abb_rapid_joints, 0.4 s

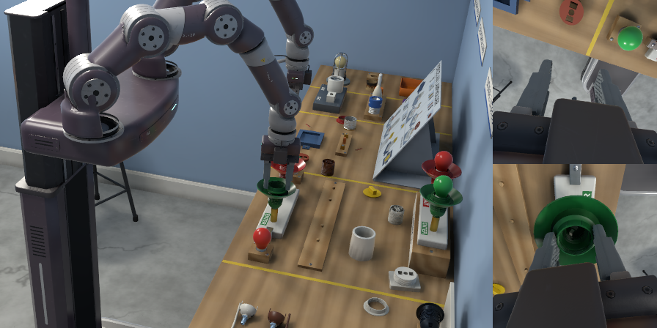R joints -36 48 25 74 0 33 114, 429 76 933, -1 -1 -100, -98 -20 1, 44. L joints 38 34 28 86 0 32 -30, 391 447 989, 0 0 -100, 14 -99 0, 54. Torso joints 822. Base. Camera 690 -1415 1792, -20 86 -47, 97 25 5
T_ROB_R: MoveAbsJ [-35.8,47.7,25.3,74.3,-0.4,33.3,114.3], vmax, fine, tool0;
T_ROB_R: g_MoveTo 44.3;
T_ROB_L: MoveAbsJ [37.9,33.5,27.9,86.2,-0.1,32.4,-29.5], vmax, fine, tool0;
T_ROB_L: g_MoveTo 54.2;
Set_torso [822.5];
Set_base [0.0,0.0,0.0];

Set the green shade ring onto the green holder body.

T_ROB_R: MoveAbsJ [-35.7,47.2,25.8,74.5,-0.5,32.6,164.2], vmax, fine, tool0;
T_ROB_R: g_MoveTo 40.7;
T_ROB_L: MoveAbsJ [37.9,33.4,27.9,86.3,-0.1,32.4,-29.5], vmax, fine, tool0;
Set_base [0.0,0.2,0.0];
